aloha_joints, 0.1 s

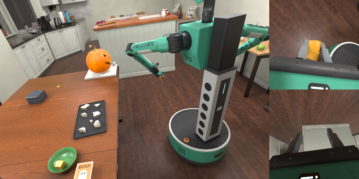R joints -34 75 -26 117 -28 -33 -80, 370 -454 651, 71 0 -71, 0 100 0, 70. L joints 79 33 -133 93 -40 4 -61, 526 93 640, 13 -64 -75, -92 -35 14, 31. Torso joints 597. Base. Camera -825 873 1489, 80 -25 -54, -37 -92 -12
[1.373, 0.576, -2.325, 1.631, -0.696, 0.071, -1.057, 0.28, -0.588, 1.314, -0.447, 2.039, -0.488, -0.575, -1.393, 0.64, 0.597, 0.000, 0.000, 0.000]

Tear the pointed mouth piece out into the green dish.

[1.366, 0.575, -2.322, 1.624, -0.679, 0.073, -1.078, 0.25, -0.589, 1.305, -0.443, 2.036, -0.485, -0.573, -1.404, 0.64, 0.619, 0.000, 0.000, 0.000]
